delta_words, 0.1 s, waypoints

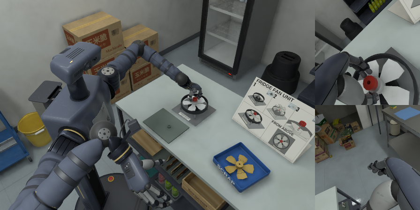R -1 641 354, 73 66 18, 10 16 -98, 96, tips 15 -12 123, 21 106 124, 4 106 125, -13 107 122, -28 104 102. L 198 1057 1152, 0 100 -1, -84 -1 -54, 40, tips 16 -19 125, 23 -74 126, 6 -74 126, -10 -40 66, -22 -39 59. Base. Camera 1961, -3 69 72, 100 4 0

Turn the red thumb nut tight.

R right 1 down 1 tipaway 0 L right 2 away 1 ccw 15 close 1t500500500m500500500r500500500l501500499 B500500500
